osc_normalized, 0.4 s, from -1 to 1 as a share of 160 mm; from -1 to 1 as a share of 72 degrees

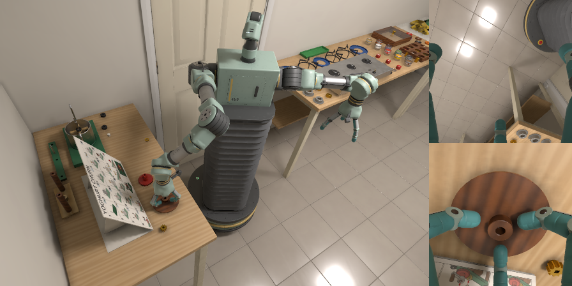R 474 -353 23, 0 0 -100, 96 29 0, 47, tips 0 -34 135, 26 15 133, -26 15 133. L 242 442 286, 1 0 -100, 0 -100 0, 142, tips 0 82 147, 71 -41 147, -71 -41 147. Base. Camera 1122 -224 1113, -68 7 -73, 3 100 7

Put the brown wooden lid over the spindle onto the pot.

[-0.004, 0.000, -0.014, 0.000, 0.000, 0.000, 0.52, 0.000, 0.034, -0.005, -0.025, -0.016, 0.002, 0.030, -0.023, 0.001, -0.002, 0.001, 0.000, 0.000, 0.000, 0.000, -1.00, 0.000, 0.000, 0.000, 0.000, 0.000, 0.000, 0.000, 0.000, 0.000, 0.000, 0.000, 0.000]
